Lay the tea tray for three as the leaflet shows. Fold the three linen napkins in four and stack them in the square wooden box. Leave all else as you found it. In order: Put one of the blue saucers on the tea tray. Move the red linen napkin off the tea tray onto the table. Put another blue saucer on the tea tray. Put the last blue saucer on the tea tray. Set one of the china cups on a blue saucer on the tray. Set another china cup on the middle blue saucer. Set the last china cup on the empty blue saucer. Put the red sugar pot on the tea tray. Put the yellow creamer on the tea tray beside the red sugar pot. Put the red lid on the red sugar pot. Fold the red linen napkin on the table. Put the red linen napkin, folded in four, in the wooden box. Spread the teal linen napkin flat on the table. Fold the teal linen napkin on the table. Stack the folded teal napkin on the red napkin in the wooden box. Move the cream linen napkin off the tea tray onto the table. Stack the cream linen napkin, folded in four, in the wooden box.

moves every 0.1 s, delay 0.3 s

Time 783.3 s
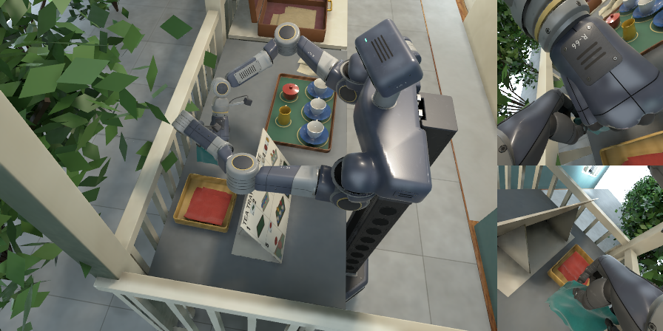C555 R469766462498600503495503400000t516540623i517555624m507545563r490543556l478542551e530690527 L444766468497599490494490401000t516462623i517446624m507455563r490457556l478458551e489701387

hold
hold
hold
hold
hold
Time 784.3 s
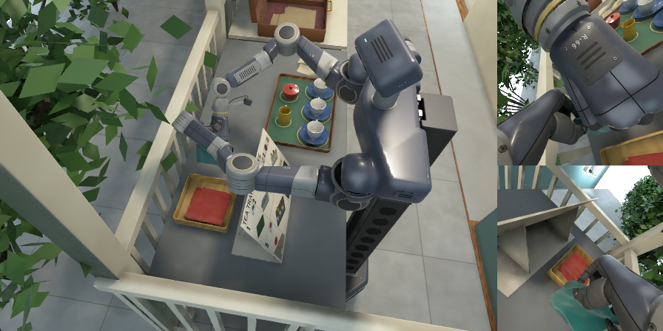C555 R469766462498600503495503400000t516540623i517555624m507545563r490543556l478542551e530690527 L444766468497599490494490401000t516462623i517446624m507455563r490457556l478458551e489701387

R502505500 L503505499
R503510500 L503510500
R503514501 L503514500
R503517501 L504517501
R503518501e498510499 L504517501
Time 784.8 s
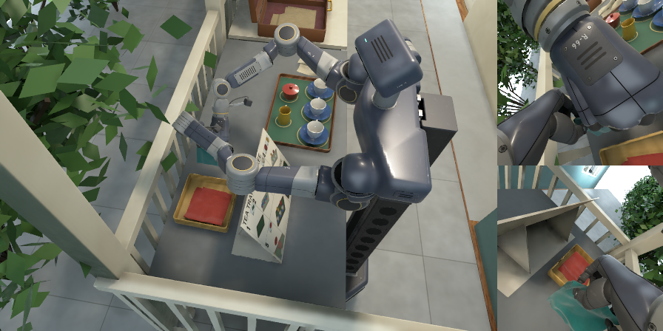C555 R469767462498600503495502400000t516540623i517555624m507545563r490543556l478542551e530691527 L445767468497599490494490401000t516462623i517446624m507455563r490457556l478458551e489702387

R504518501 L505518500
R504517499 L504517499
R502514496 L503514496
R501510493 L502509492
R500505489 L501505487
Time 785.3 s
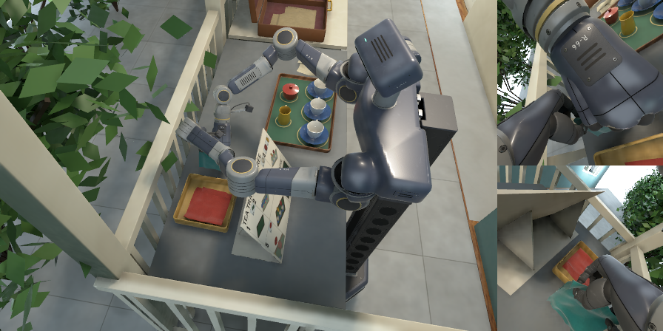C555 R470778463498600503495502400000t516540623i517555624m507545563r490543556l478542551e529697527 L446778469497599490494490401000t516462623i517446624m507455563r490457556l478458551e489708388

R499502484 L500502484
R498501482e491500488 L499500483e499498488
R498500483e491499487 L498500483e500498488
R498500483e492501488 L498499483e500500488
R499500483 L499500482e500501487
